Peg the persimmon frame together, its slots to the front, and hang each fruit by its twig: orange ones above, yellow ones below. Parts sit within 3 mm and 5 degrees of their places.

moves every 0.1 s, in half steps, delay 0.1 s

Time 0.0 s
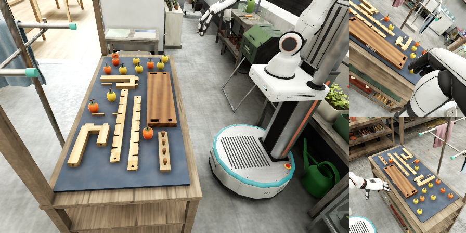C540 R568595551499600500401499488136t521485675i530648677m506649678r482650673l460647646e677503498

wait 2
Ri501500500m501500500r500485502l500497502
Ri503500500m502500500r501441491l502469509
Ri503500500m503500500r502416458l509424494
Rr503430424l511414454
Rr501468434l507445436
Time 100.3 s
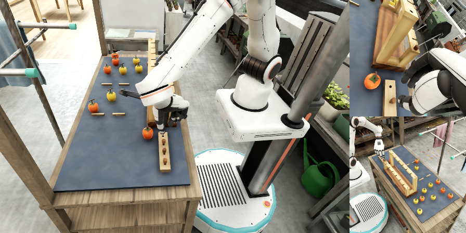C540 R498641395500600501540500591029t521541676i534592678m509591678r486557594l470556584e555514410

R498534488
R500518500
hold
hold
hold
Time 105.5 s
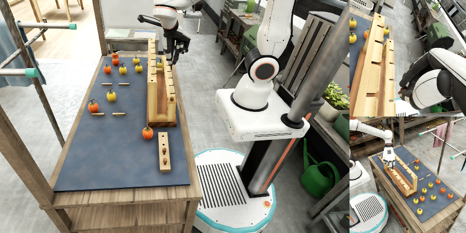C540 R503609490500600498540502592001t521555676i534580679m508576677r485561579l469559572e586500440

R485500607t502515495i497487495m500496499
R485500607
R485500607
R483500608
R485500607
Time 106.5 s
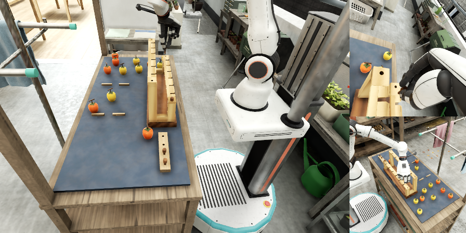C540 R496613540500600499540501592001t521555676i534580678m508576677r485561579l469559572e566507457

R498520505
hold
hold
hold
hold
hold
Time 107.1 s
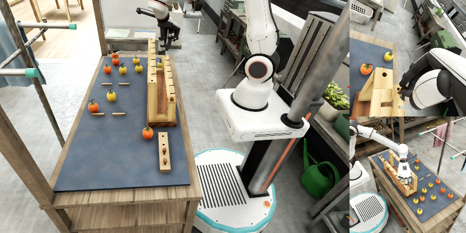C540 R495615541499600500540500592001t521555676i534580678m508576677r485561579l469559572e565507458

R502500496
hold
hold
hold
R507502517
R513506532
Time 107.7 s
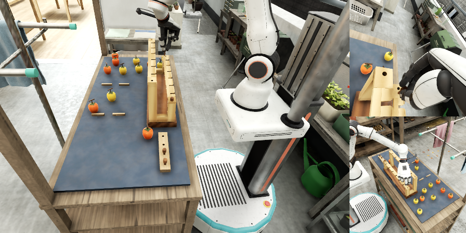C540 R496616542499600500540500592001t521555676i534580678m508576677r485561579l469559572e565507458

R512510525
R504508507
R499510498i497486495
R501512497
R502514496
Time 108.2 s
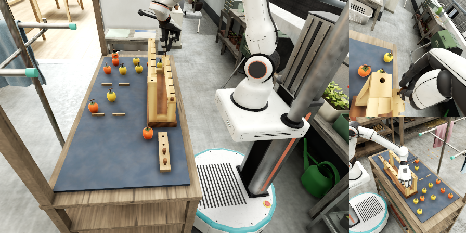C540 R497619545499600500540500592001t521555676i535579678m508576677r485561579l469559572e564508460

R502512495
R500514496
R501516497
R502520496
R502520495
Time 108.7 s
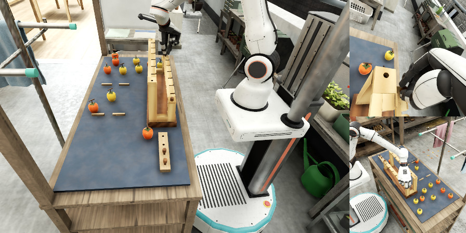C540 R497624545500600500540500592001t521555676i535579678m508576677r485561579l469559572e562509461

R500512496
hold
hold
Rt502512496i497490496m500498499
Rt501504499i499497499m500499500
Rt500499500i500501500m500501500
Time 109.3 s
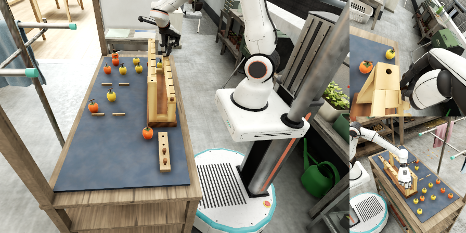C540 R497625544499600500540500592002t521555676i535579678m508576677r485561579l469559572e561509461

Rt500499500i500501500
Rt500498500i500502500m500502500
Rt500498500i500502500m500503500
Rt500494500i499505499m500508500r500499502l500499502
Rt500487500i500512500m500515500r501496504
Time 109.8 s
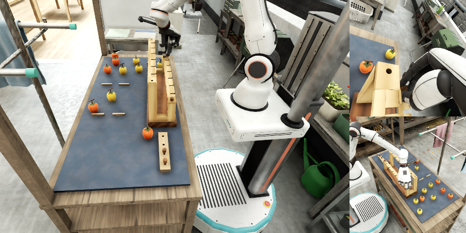C540 R497626544499600500540500592009t521551676i535584678m508581677r485560580l469559573e561509461

Rt501485500i499509499m500512500r500497508l501497507
Rt501487500i499505500m501506500r500499506l501499504
R502496499i499500500r500500504l502497505
R502478496t500501500r500500503l501498504
R501460490500498500500t500505501i500499500m500500501r500500503l501498504
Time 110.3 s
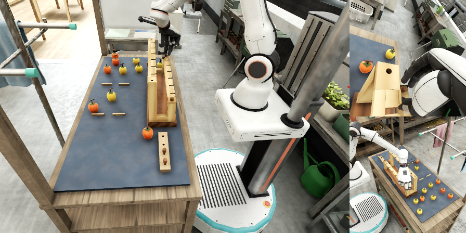C540 R497624544499600500540500592035t522536676i534592678m509592677r486557588l470555580e562509461

R500458468501490497500r500500503
R502468443503486494500r500500503l500501502
R505474419508480493500r500500503
R504478401509476492500l500501502
R507482390509474495500
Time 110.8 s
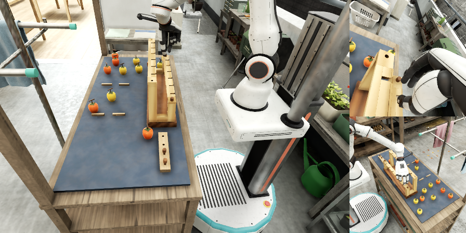C540 R498616527504600506526494596030t522541677i534592678m509592678r486557593l469555584e572503450

R507486390511474499500r500500501
R511490390512476505500
R510496388510478510500
R511500390507486512500
R510502391500496512500
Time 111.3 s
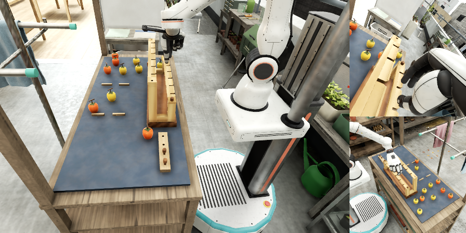C540 R500613498496598518507482598030t522541677i534592678m509592678r486557594l470555585e590500439

R509502394494504510500
R507500395489510509500
R505500396483514507500
R504500394480518505500
R504500397479520503500
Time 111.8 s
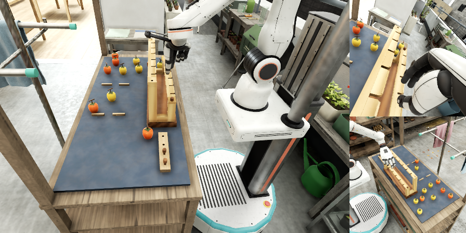C540 R502613469488599511518491598030t522541677i534592678m509592678r486557594l470555585e595500439

R502500398478520501500
R503502395477520499500
R501504396478518498500
R499506397478516498500
R499510397477514497500
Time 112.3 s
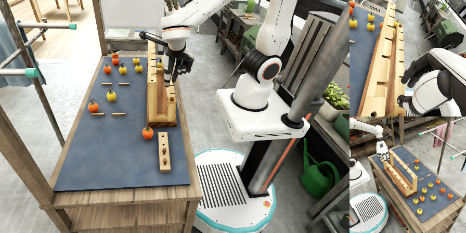C540 R502614439488599497535507593030t522541677i534592678m509592678r486557594l470555585e589500437

R497514398481512495500
R496522399485510494500
R495532397490506494500
R494540400496502493500
R493548403501500493500
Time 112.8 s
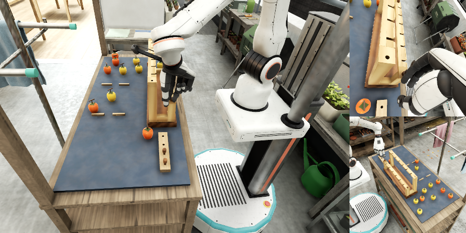C540 R502621411493599490542512590030t522541677i534592678m509592678r486557594l470555585e575503428

R492552405502500495500
R491556406504498495500
R491558411509496495500
R493560419509496495500
R495560434507496496500
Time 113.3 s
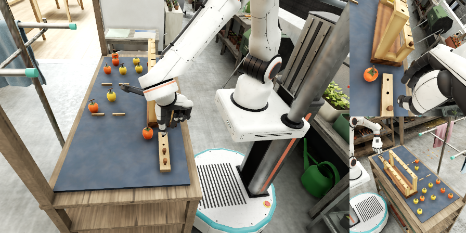C540 R500636387498600499541502591030t522541677i534592678m509592678r486557594l470555585e558513409

R496552461
R497540483
R498520497
hold
hold
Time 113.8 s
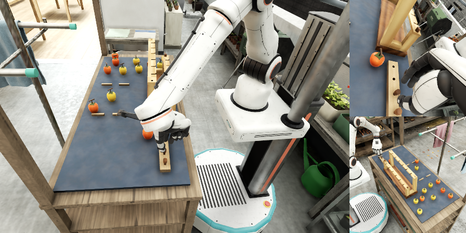C540 R499645381499600500540500592030t522541677i534592678m509592678r486557594l470555585e553519402

R501498502500500500500
hold
R501500502
hold
hold
R502498503
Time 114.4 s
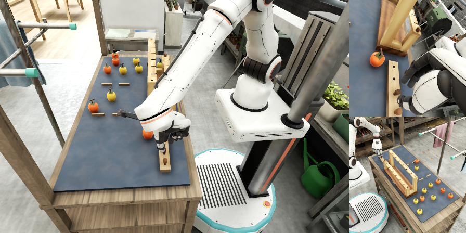C540 R499645381499600500540500592030t522541677i534592678m509592678r486557594l470555585e553519402

R503498505
hold
hold
hold
R494514501t500503499i500499499m500498499
R489530501497500499500t500508498i499497499m500496498r500500498l501500498
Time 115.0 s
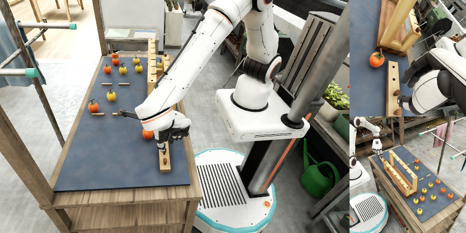C540 R499645381499600500540500592029t522541677i534591678m509592678r486557594l470555585e552519402

R494536501t500503499i500499500m500498499r500500499l501500500
R499530503t500507499i500497500m500497500r500500498l500500498
R501516502t501511497i499495499m499495499r500500496l500500496
R501504502t501514496i499493498m499493498l501501496
Rt499493502i500502501m500503501r500500503l500500502
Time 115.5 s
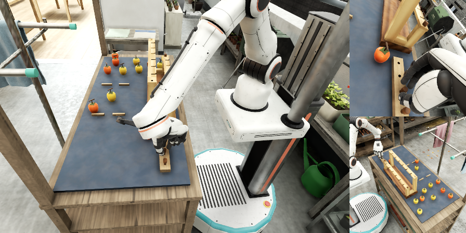C540 R498653381500600499540501592011t523553674i533586677m509586676r486557590l470555581e549522400

Rr500500503l500500503
Rt498486504i501505502m501506502r500500503
Rt500495501m500502501r500500501l500500501
Rt500499500
Rm500499500
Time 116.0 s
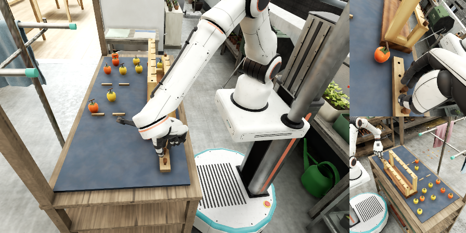C540 R498653381500600499540501592026t521542677i534590678m509591678r486557593l469556584e549522400

Rt500507500i500494500m500495500
Rt500506500m500494500
Ri500493500m500494500
Rt500505500i500493500m500494500
Rt500505500i500493500m500494500
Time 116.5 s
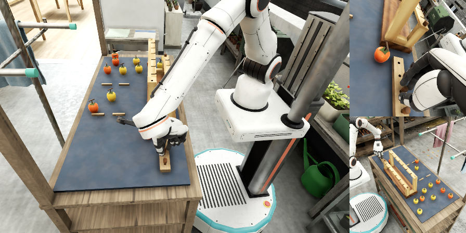C540 R498653381500600499540501592012t521549677i534582679m509583678r486557593l469555584e549522400

Rt500505500i500493500m500494500
Rt500501499i500497499m500499499
Rt501507498i499496498m500497498r500500499
Rt501515495i498494497m500494497r500500496l501501497
Rt502518494i498492497m499492496l501501496
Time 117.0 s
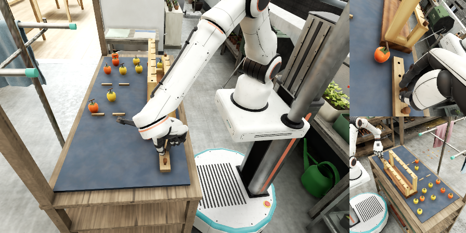C540 R498653381500600499540501592004t521552677i534577678m509580678r486557592l469556583e549522400

R504490502t501513496i499494498m499494497r500500496
R502470503r500500496l501501496
R500452509i498494498m500493497r500500496
R501446527500502500500t501513496r500501496l501501497
R505446550500504500500t501514495i498493497m500492496r500501496l500501497
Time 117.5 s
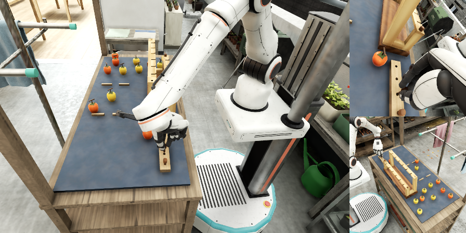C540 R498645384499600499541501591003t521554676i534577678m508580678r486557586l470557577e553518404

R505440570500508500500t502516495m500491496r499501496l500501497
R508436583500510500500i498492497r499501496l500501497
R506434588502508499500t502516494l500501497
R507434590502508499500r500502498l500501498
R507434590503510501500m499490495
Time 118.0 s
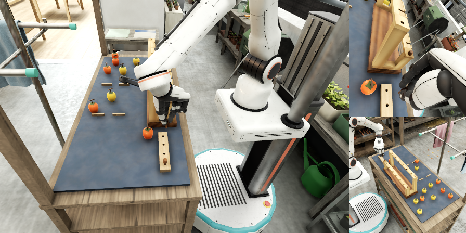C540 R499628405499600498547503588002t522554676i534576678m509580678r486559581l469559573e563508420

R507434590504510500500
R507434590503510498500r499502499
R507434590503510498500
R506436588503510501500
R505436589503510501500
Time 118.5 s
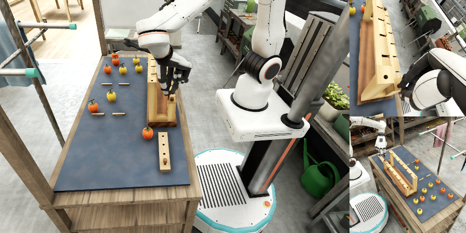C540 R501610429499600497555503583002t522554676i534576678m508580678r485561580l469560572e576502432

R506436588503508498500
R506434591503508498500
R506434591503510498500
R504438592503510498500
R497446596504510500500
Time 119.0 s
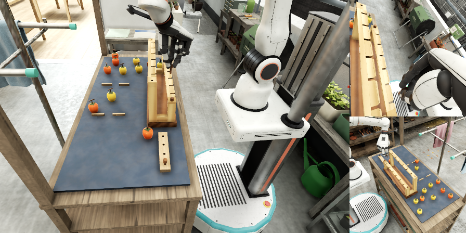C540 R503592453499600497562503579002t522554676i534576678m508580678r485561580l469560572e585500438

R490456600504510500500
R481470600503510498500
R470482605502510499500
R463492606503508501500
R462498607503508501500
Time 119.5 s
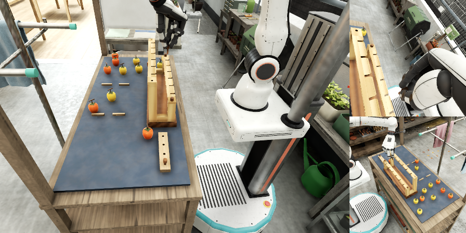C540 R496585481499600497569502573002t522554676i534576678m508580678r485561580l469560572e578501441

R461500605504510500500
R461502605503510501500
R461502605503508501500t501516495
R462500604503508501500
R461500602504508502500
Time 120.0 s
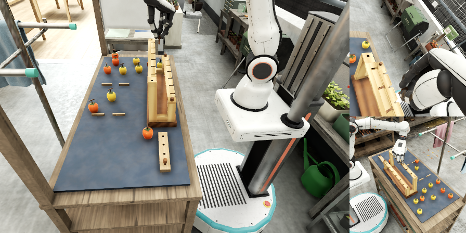C540 R486585509500600498575501566002t521554676i534576678m508580678r485561580l469560572e560508451

R461502602504508502500
R463502601503508501500
R466504598503508501500
R471512583502506503500
R477520561502504503500
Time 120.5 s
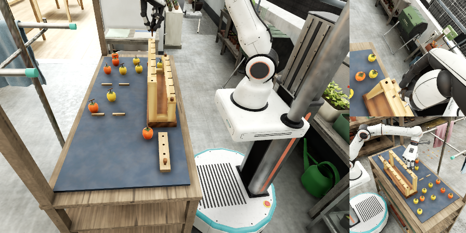C540 R476586535500600498580501560002t521554676i534576678m508580678r485561580l469560572e544520465

R487528535
R494528513503502501500
R499516503
hold
hold
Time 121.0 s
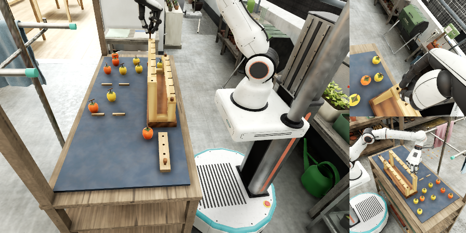C540 R474591540500600498581501559002t521554676i534576678m508580678r485561580l469560572e541524468

hold
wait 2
R502496496
hold
R502498496
hold
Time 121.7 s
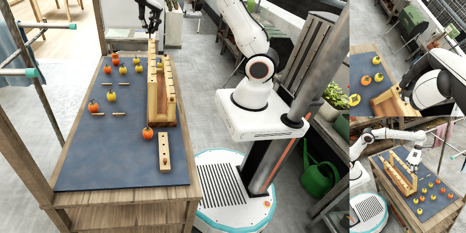C540 R474591540500600499581501559002t521554676i534576678m508580678r485561580l469560572e541524467

hold
R512498514
R518500527t500515495
R514504520
R505506504
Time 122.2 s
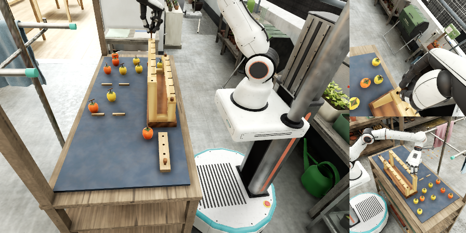C540 R476592544499600498581501559002t521554676i534576678m508580678r485561580l469560572e541524469

R503510498
R503512498
R502514499
R499512498
R499512498
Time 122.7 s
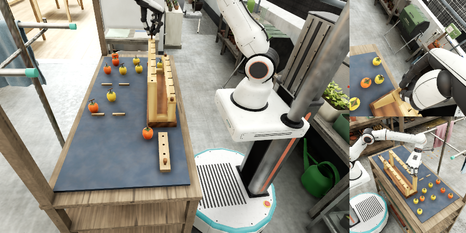C540 R475596544500600499581501559002t521554676i534576678m508580678r485561580l469560572e541524469

R501512497
R502518496
R502520496
R502514496
hold
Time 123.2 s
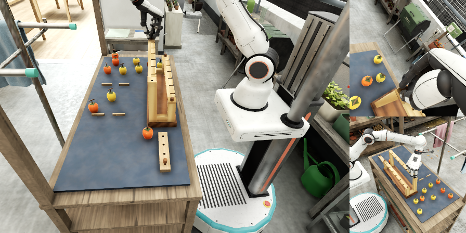C540 R475600543500600499581501559002t521554676i534576678m508580678r485561580l469560572e541525469

hold
Rt500512497i498494498m500493497
Rt500504499i499498499m500497499
Rt500499500i500501500m500501500
Ri500501500m500501500
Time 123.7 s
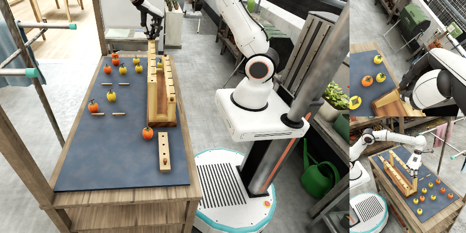C540 R475600543500600499581501559004t521553676i534577678m508580678r485561580l469560572e541525469

Rt500499500i500502500m500502500
Rt500498500i500503500m500502500
Rt500494499i500509500m500506499r500499502l500499502
Rt501488500i501516500m500512500r500500505l500500504
Rt501491500i500516500m501510500r500498505l500498505
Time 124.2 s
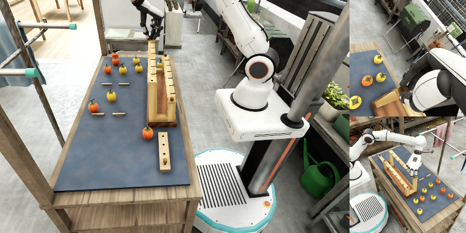C540 R475601543500600499581501559019t521546676i534586678m508588677r486560582l468559574e541525469

Ri500509500m501504500r501495506l501497508
R501494497i500500501r500497506
R503476494m500499500r500498505l501500504
R506460487501498502500i500497500l501500502
R514464467501496502500r500500503l501500502
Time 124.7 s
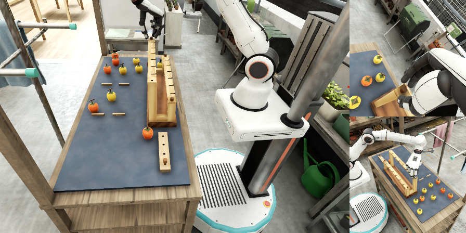C540 R476596542499600499580501560030t522541676i534592678m509592677r486556590l469557582e542523468

R522480442500492500500
R530492419500490500500r500501502l501499501
R537494403500488500500r500501502
R540496392500488500500
R540496392499488498500
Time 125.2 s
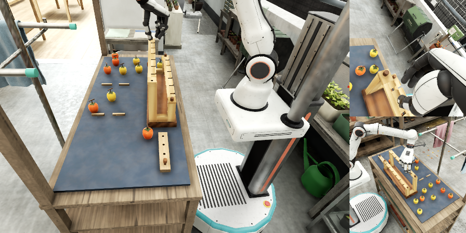C540 R483594520498600500574502567029t522541676i534591678m509592677r486557594l470555584e557510454

R538498396499488498500
R538500396499488498500
R538500393499488498500
R538498393499486498500
R538498396499486498500
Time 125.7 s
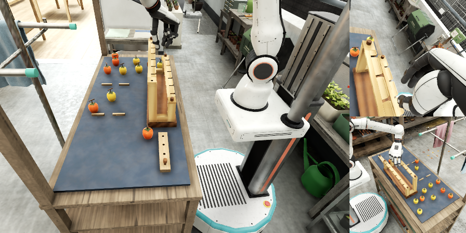C540 R494594491498600501565500576029t522541676i534591678m509592677r486557594l470555584e574502443

R537498394496488498500
R535500395496488498500
R534504393497488499500
R528512395497488499500
R520520394497486499500
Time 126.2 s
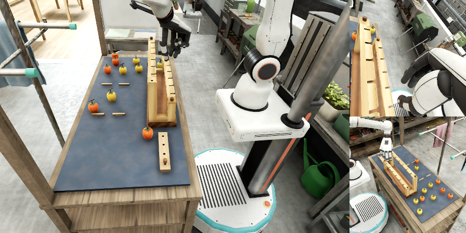C540 R504596462498600501555500583029t522541676i534591678m509592677r486557594l470555584e588500438

R510532396497486499500
R502540398497486499500
R496548399496488498500
R494550400496488498500
R493550403497486499500
